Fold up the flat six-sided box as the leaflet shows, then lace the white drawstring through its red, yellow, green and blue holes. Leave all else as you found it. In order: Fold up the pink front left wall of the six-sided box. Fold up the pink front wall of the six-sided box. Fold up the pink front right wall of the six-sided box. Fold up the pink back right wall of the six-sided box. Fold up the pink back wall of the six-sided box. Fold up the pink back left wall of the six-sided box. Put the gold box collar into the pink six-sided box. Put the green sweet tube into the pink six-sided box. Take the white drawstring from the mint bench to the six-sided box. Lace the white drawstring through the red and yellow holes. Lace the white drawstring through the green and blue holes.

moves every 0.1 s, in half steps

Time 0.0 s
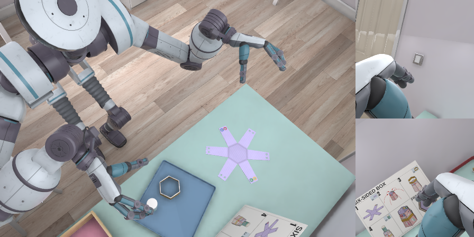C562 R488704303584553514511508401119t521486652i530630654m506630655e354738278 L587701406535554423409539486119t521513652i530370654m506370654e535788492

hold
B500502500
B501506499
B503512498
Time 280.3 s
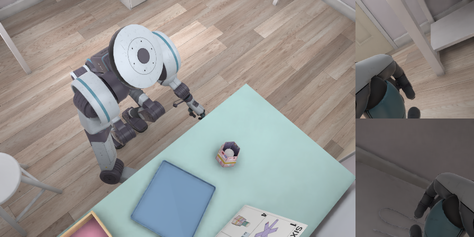C562 R559945312510596472531471410005t524540633i527576635m509554593e431885370 L559932482515599492412517545007t524461633i526422635m509446593e448843570

hold
hold
hold
R500512500508500504500
R500528500516500505500
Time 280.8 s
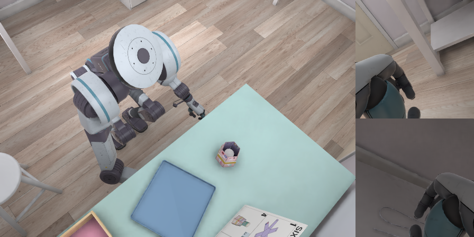C562 R559946312509596474531473409005t524540633i527576635m509554593e432885370 L559932482515599492412517545007t524461633i526422635m509446593e448843570

R500536498522500507500
R500538498525500509500
R500534498523500509500
R500528500518498507500
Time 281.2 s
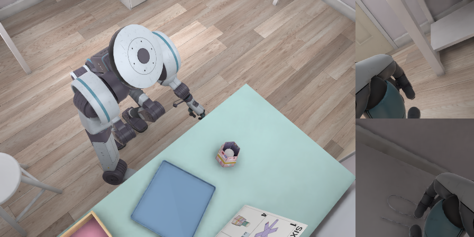C562 R559954313503599490532490406005t524540633i527576635m509554593e436884369 L559932482515599492412517545007t524461633i526422635m509446593e448843570

R500514500
R500504500504500500500
R500500500
hold
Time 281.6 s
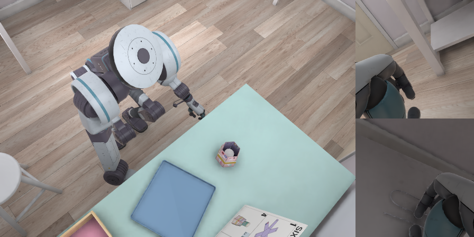C562 R559956313502600495533495406005t524540633i527576635m509554593e437884369 L559932482515599492412517545007t524461633i526422635m509446593e448843570

hold
R500504500
R500508500
R500510500
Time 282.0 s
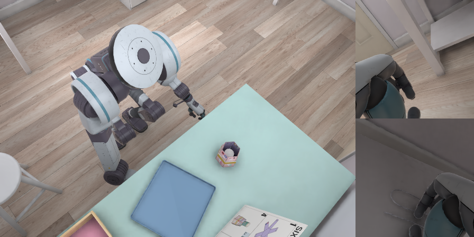C562 R559957313502600495533495406005t524540633i527576635m509554593e437884369 L559932482515599492412517545007t524461633i526422635m509446593e448843570

R500510500
R500510500e502498496
R500512500e504498496
R500510500e504498498
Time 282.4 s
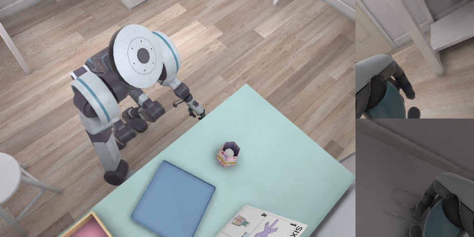C562 R559959313502600495533495406004t524541633i527576635m509554593e438884368 L559932482515599492412517545007t524461633i526422635m509446593e448843570

R498500502e498500500
Re498502502
hold
R500500500
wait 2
R500502500
Rt500501500i500498500
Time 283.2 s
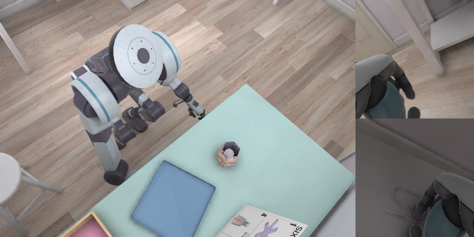C562 R559959313502600495533495406004t524541633i527576635m509554593e438884369 L559932482515599492412517545007t524461633i526422635m509446593e448843570

R500504500500500502500t500505500i500495500
R500506500
Ri501495500
Rt500503500i500496500
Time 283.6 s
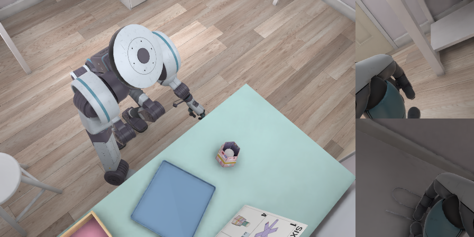C562 R559959313501600495533495406000t524545633i527570635m509554593e438884368 L559932482515599492412517545007t524461633i526422635m509446593e448843570

Ri500496500
Rt500503500i500496500
Rt500503501i500496501
Rt500503500i500496500
Rt500504500i500496500
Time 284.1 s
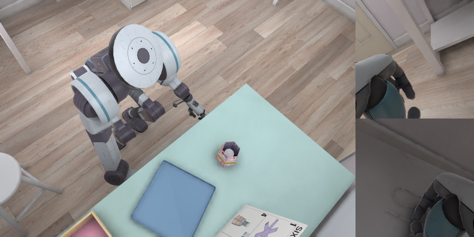C562 R559959313501600495533495406000t524549634i528565635m509554593e438884368 L559932482515599492412517545007t524461633i526422635m509446593e448843570

Rt500505500i501496499
R498504502
R498490502t500501499
R498474502t501505497i501495497m500500499
R502460500t502510494i502490494m500499496
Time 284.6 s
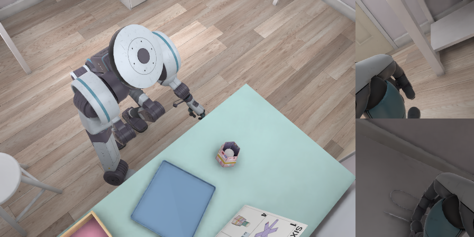C562 R559955313501600495533495406000t524550634i528564636m509554592e437884368 L559932482515599492412517545007t524461633i526422635m509446593e448843570

R500462500t502515491i502487491
R500476498m500500496
Rm500500496
Rm500500496
